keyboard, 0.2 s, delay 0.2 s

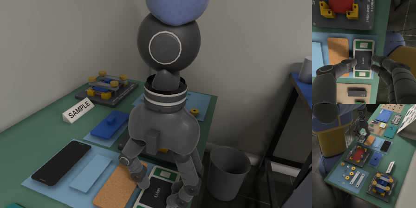R 18 318 250, 0 100 0, 93 0 -36, 40, tips 0 -31 176, 15 31 178, -15 31 178. Camera 1157, 2 50 87, 100 -4 0

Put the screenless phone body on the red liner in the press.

> r2 thumb 0 1 0 index 0 -1 0 middle 0 -2 0
